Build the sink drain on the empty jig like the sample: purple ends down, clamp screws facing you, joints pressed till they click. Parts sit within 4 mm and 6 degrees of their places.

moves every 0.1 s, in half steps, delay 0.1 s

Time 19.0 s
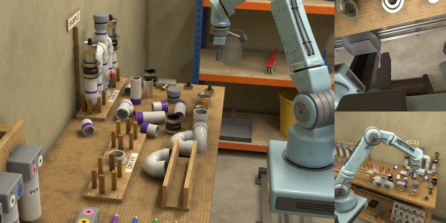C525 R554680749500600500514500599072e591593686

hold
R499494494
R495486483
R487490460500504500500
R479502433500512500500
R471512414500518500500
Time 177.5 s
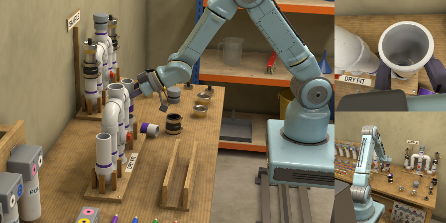C525 R471687664414550490488500599041e563595667

hold
hold
R501504504
R499510504498500500500
R498514502
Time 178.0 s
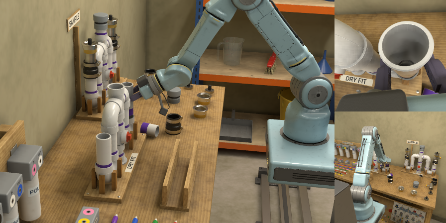C525 R471688663414550489488501599041e561596667

R500512500
R502514500
R500516500
R500518500
R500518500
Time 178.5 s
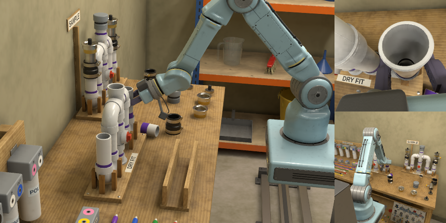C525 R471692664414550489488501599041e558599667

R500520500500500498500
R500520500499500496500
R500526500497500494500
R500532500495502493500
R500538500494502491500
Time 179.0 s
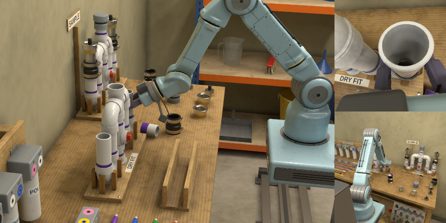C525 R471694664414550489488501599041e557600667

R498544498
hold
hold
R500528500495500493500
R500514500497500496500
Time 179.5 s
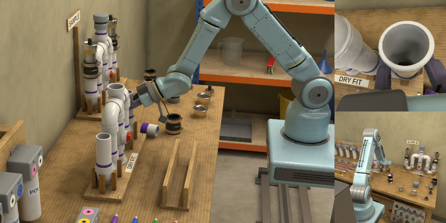C525 R471694664414550490488500599041e557600666

R500506500
R500500500498500498500
R500498500
hold
hold
R502498500500500500526
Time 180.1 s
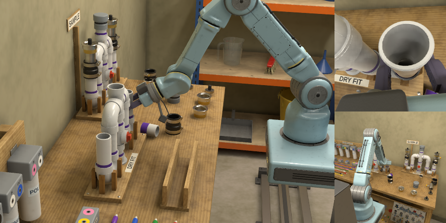C525 R471694664414550490488500599041e557600667

hold
R500500500
hold
hold
hold
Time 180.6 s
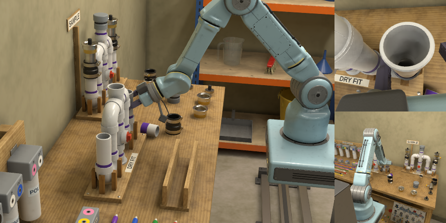C525 R471694664414550490488500599067e557600667

hold
R502500498
R520490499
R547474502502496498500
R569470515503488493500
R584480527506478489500
R589498538508472485500
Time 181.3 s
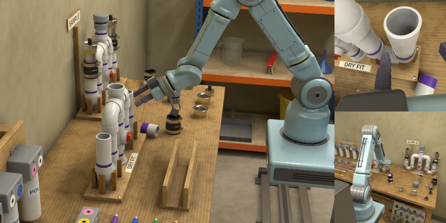C525 R485689666418554484480498598067e568591672

R591516546508468485500
R584530551506466485500e522492561
R582534551506466485500
R582536553504464485500
R583540557504464487500
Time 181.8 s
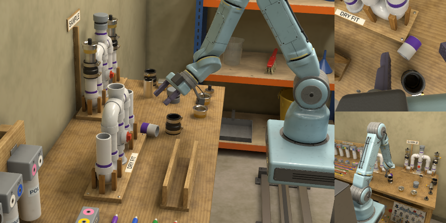C525 R508696679434566464451498587067e575588689

R576544552502470489500
R564544542503476491500
R543540529501486494500
R520534513
R505526503
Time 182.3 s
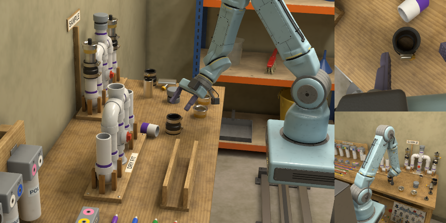C525 R522707689446571455436500577067e571593700

R500512500500498500500
hold
hold
hold
R493510495
R484520488500498500500
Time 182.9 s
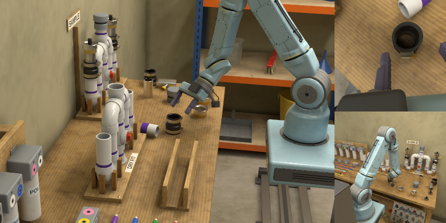C525 R522708689446571454435500576067e569595701

R481524485
R481524483
R481526483
R481524485
R484516490
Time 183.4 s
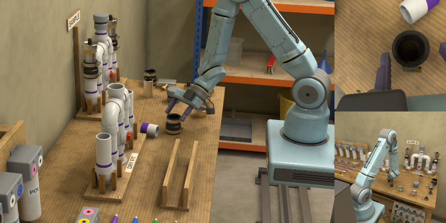C525 R517715685447571454434500576067e561601700

R487510496
R492506501
hold
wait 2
R500500500500500500460
R500500500500500500460
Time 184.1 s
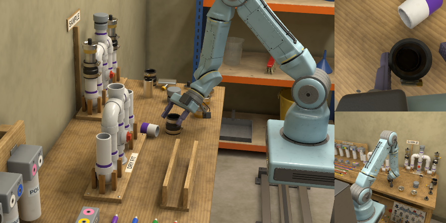C525 R515717684447571454434500576067e560602700

R500500500500500500460
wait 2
R500500500500500500460
R500500500500500500460
R500500500500500500490
R502500500500500500490
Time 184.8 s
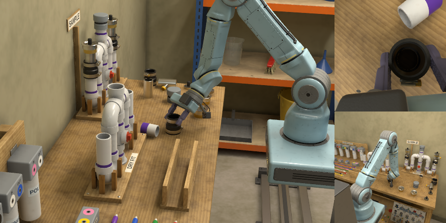C525 R515717684447571454434500576045e560602700

R502500500500500500490
R500500500500500500490
R500500500500500500490
R500500500500500500490
R500500500500500500490
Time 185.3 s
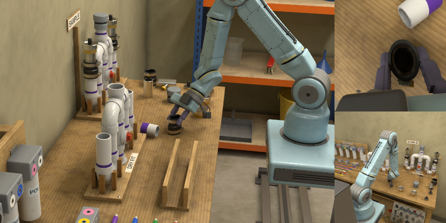C525 R515717684447571454434500576034e560602700

R500482500500500500490
R500448500500502500490
R502420489500504498490e563442467
R507410470495502497500e574436457
R513420445493502495500
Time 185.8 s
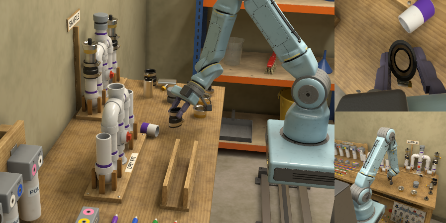C525 R515705682446571454436501577032e572591694

R519442420491502495500
R510456401491504495500
R493462398493506495500
R481460398493506495500
R471462399493508497500
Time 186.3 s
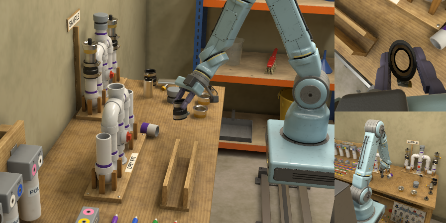C525 R516690659448570451439510579032e583583682

R464462403495510497500
R460464403497512496500
R458462406497514496500
R454464406499514496500
R452464409502516498500
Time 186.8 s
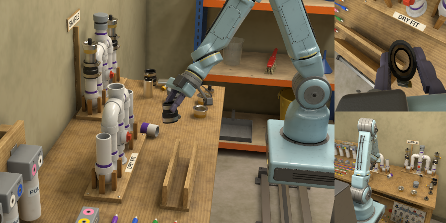C525 R506680632445570454449515585032e583583672

R450464409502518500500
R451464411502520500500
R449464411504522499500
R447464414506522501500
R445464414507522503500e475526435
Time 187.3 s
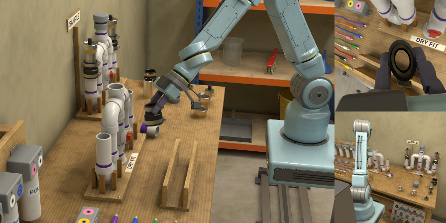C525 R492671607439572467465513593032e578587657

R441464416507524503500
R438466419509524503500
R431470428509522505500
R422476446509522505500
R421486464507522505500
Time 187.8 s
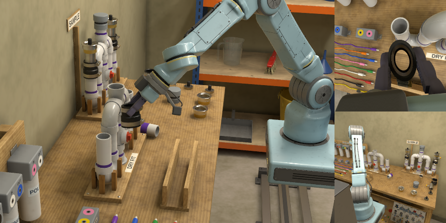C525 R474662586432572486486505599032e567600639

R427510490507518505500
R444526505505512505500
R467532508
R488526502
hold
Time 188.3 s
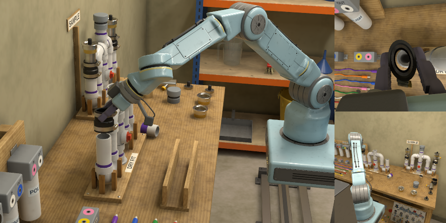C525 R460666584429570498497500600032e559610632

R500504500
R502498500500500500490
R500498500500500500490
R500500500500500500490
R500500500500500500490
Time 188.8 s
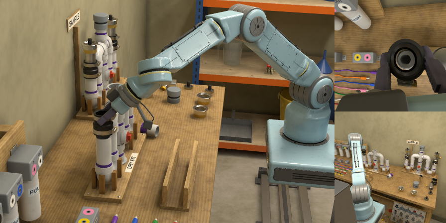C525 R460667584429570498497501600042e559611632

R500500500500500500490
R500498500500500500490
R500500502500500500490
R500500500502500500490
R500498500502500500490
